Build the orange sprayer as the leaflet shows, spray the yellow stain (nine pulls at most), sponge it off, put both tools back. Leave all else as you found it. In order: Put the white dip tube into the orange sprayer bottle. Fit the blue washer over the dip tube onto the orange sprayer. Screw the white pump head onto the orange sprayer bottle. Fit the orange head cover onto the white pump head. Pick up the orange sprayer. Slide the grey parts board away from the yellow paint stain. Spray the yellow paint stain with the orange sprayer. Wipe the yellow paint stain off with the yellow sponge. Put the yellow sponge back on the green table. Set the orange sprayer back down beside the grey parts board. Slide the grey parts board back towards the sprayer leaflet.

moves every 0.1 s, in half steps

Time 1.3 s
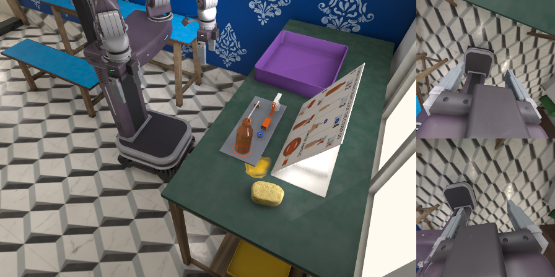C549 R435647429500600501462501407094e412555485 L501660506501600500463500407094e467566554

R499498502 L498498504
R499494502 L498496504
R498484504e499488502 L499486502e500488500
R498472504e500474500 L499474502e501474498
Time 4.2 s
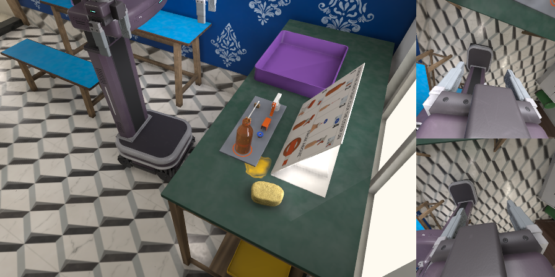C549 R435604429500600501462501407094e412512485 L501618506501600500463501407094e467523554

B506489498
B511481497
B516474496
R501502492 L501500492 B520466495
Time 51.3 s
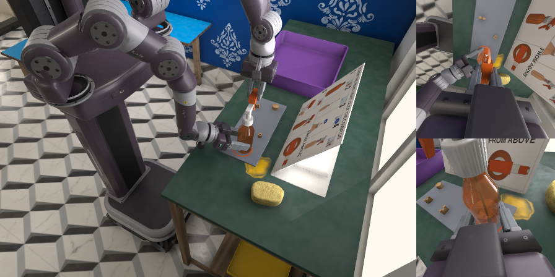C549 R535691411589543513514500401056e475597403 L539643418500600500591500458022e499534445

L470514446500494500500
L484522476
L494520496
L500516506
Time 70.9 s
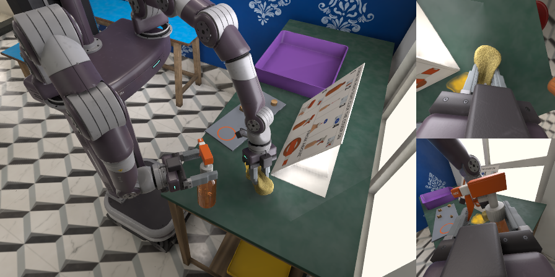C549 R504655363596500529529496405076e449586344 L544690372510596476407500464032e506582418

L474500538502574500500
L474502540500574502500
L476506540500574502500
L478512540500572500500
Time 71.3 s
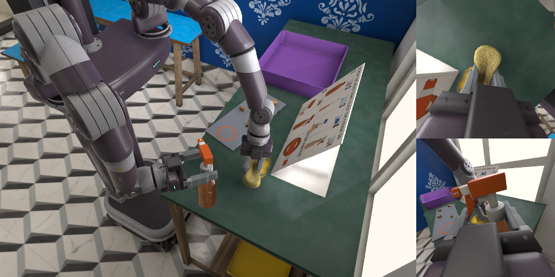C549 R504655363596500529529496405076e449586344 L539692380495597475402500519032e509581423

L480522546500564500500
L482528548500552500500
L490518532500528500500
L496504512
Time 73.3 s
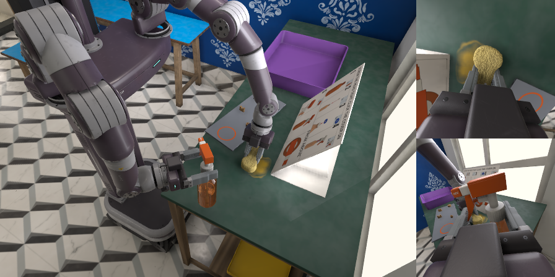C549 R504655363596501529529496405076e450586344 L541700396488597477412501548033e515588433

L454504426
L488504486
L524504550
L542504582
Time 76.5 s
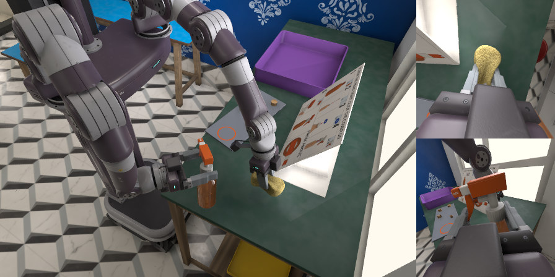C549 R504655363596500529529496404076e449586344 L550685365522597487448500414032e503585415

L510488480498432500500
L504492488500458500500
hold
hold
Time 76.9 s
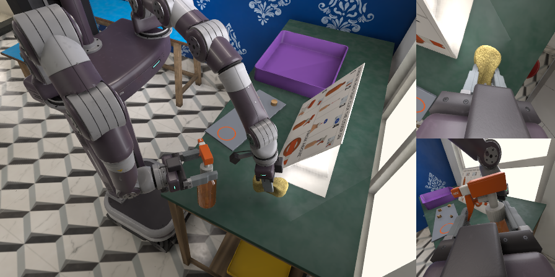C549 R504655363596500529529496404076e449586344 L551684363525597493472500404032e501589412

hold
L498498504
L498498504498498500500
hold
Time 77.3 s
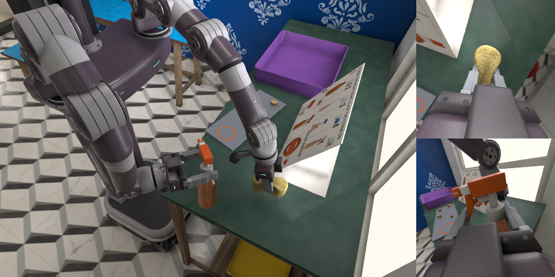C549 R504655363596500529529496404076e449586344 L551684363525596492472500404032e501589412

L500498502500500500500
hold
hold
L498542504
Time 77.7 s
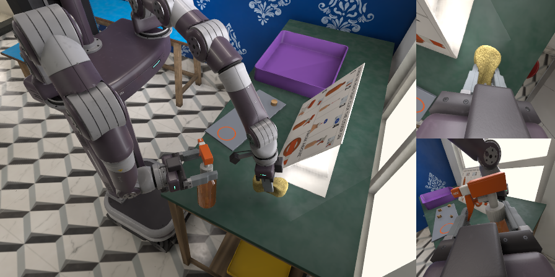C549 R504655363596500529529496404076e449586344 L551685362525596492472500404032e501589412

L498582506
L498572504
L498542502
L498518502
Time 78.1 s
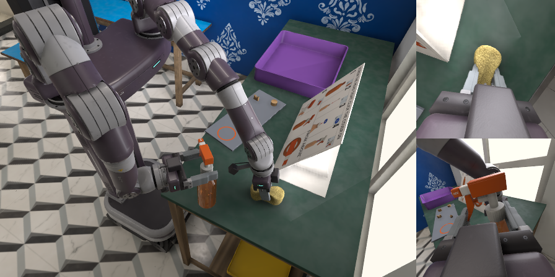C549 R504655363596501529529496404076e449586344 L551699363525597493472500404032e500605413

L498506504500500500540
L498502506500500500540
L498502504500500500540
L500498502500500500523
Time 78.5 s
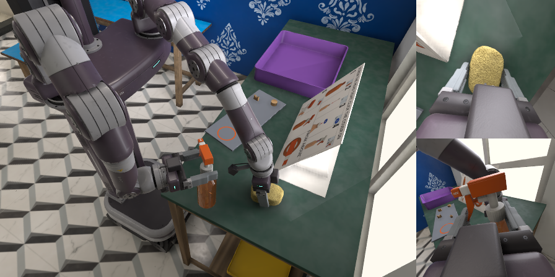C549 R504655363596501529529496404076e449586344 L551699363525597493472500404089e500607414

hold
hold
L496494504
L492472506
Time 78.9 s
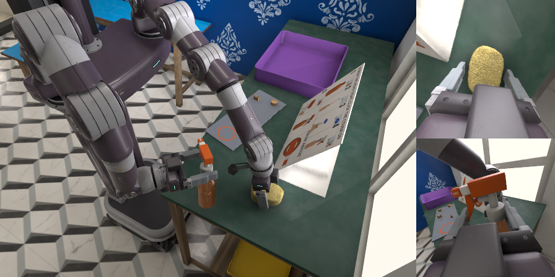C549 R504655363596500529529496404076e449586344 L551699363525597493472500404090e500606414

L486446508
L482434508
L482434508
L482436508
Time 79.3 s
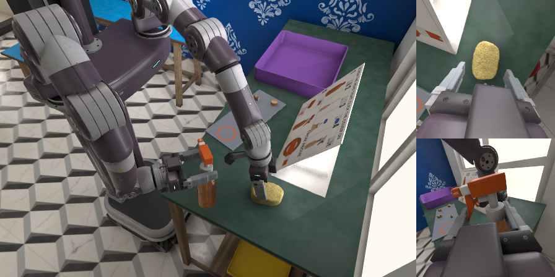C549 R504655363596500529529496405076e449586344 L548687364525596492472500404090e500588412

L484440516500496502500
L488462558502482506500
L490486602502464510500
L490496620502456510500
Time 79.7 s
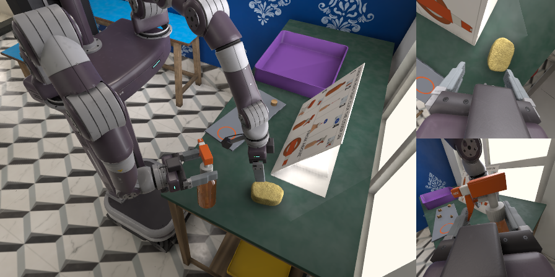C549 R504655362596500529529496405076e449586344 L545679375523597496486499401090e500573416

L492498622502456512460
L492500622502456512460
L490500620500454512460
L490498620500454510489
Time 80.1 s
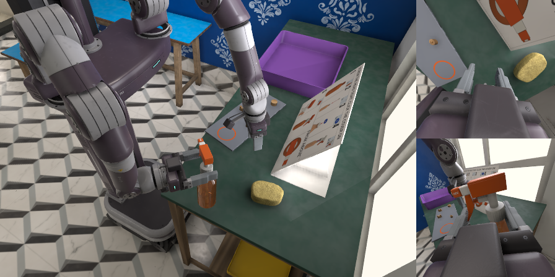C549 R504655363596500529529496405076e449586344 L543679402514599502519499402049e505564427

L490498620500456510500
L490498618498456510500
L490500616496456510500
L490500616496456510500
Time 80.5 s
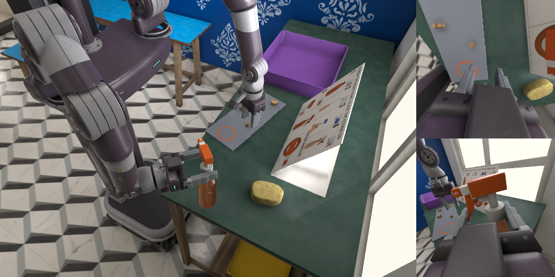C549 R504655363596500529529496405076e449586344 L540679430505600502554499416046e511559441

L492498618496456510500
L492498618496466506500
L492502616498478504500
L492512608500488502500
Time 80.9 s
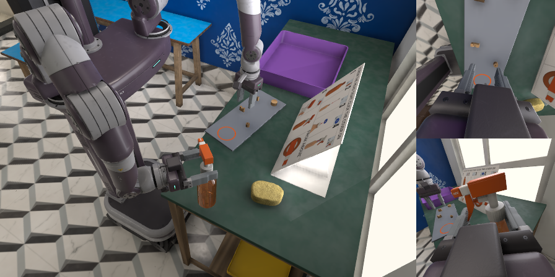C549 R504655363596500529529496405076e449586343 L539680455500600499571499430046e516556458

L494520594
L496516558
L498504522
L498500504
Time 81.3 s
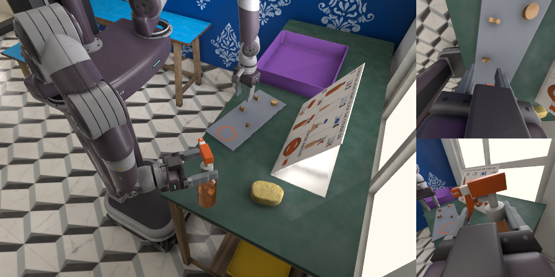C549 R504655363596501529529496404076e449586344 L538682466500600500572500431046e518558467

hold
hold
hold
hold
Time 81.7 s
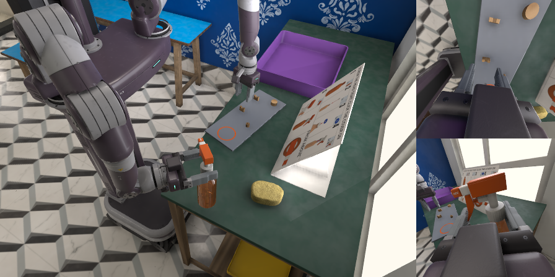C549 R504655363596501529529496404076e449586344 L538683465500600500572500431046e519558467

hold
hold
L500528500
L500556500
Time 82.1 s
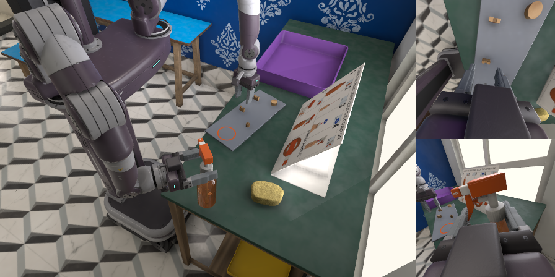C549 R504655363596501529529496404076e449586344 L538687465500600500572500431046e520561467

L500566500
L498562500
L498546500
L498528500500500500500
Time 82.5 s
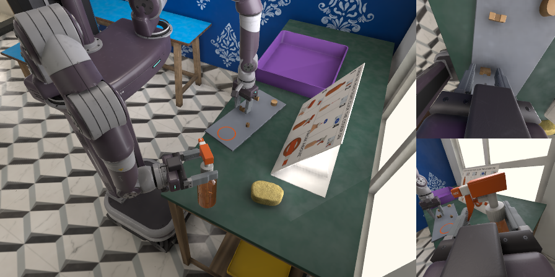C549 R504655363596501529529496404076e449586344 L538699465500600500572500431046e523573467

L498512500
L496502500500500500460
L498498500500500500460
L498498502500500500462
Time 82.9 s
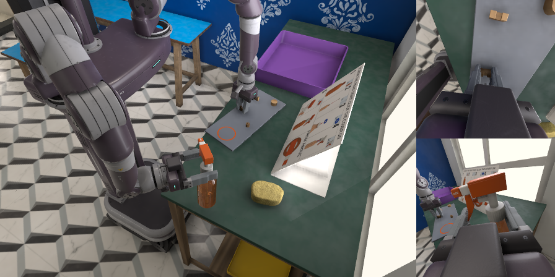C549 R504655363596501529529496404076e449586344 L538700465499600500572501431024e524575466

hold
hold
L500490500500498500500
L502482494500496500500
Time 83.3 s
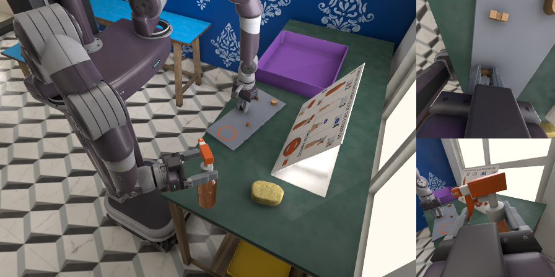C549 R504655363596501529529496404076e449586344 L538700465499600500573501431024e523574466

L510478466500484498500
L516484436498470498500
L518494426498468498500
L518504432498472498500
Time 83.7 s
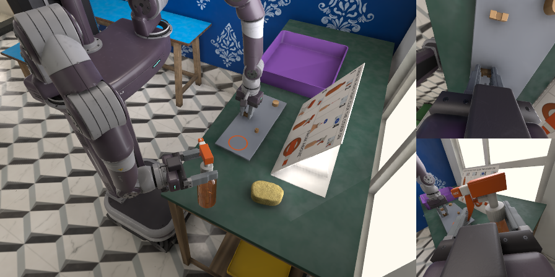C549 R504655363596501529529496404076e449586344 L541698454499600501585501447024e523573458

L510510460498484498500
L502510488
hold
L498500502500500500522
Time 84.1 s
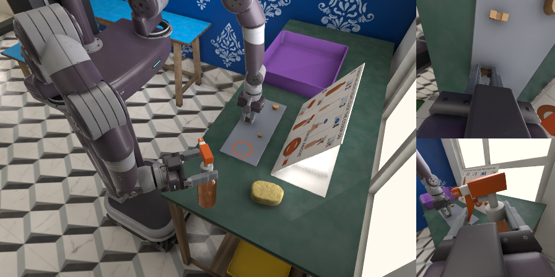C549 R504655363596501529529496404076e449586344 L543700449500600500588500453026e523576454

hold
hold
hold
R502498506500498500500
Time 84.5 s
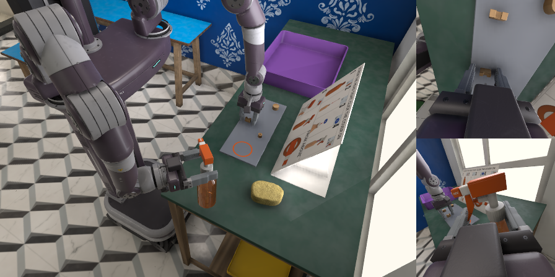C549 R504655363596501530530496405076e449586344 L543700448499600500588501453046e523576454

R520496538502494500500
R538494570504490500500 L498492502
R546494582504488500500 L500464502
R546494586504488502500 L500434502
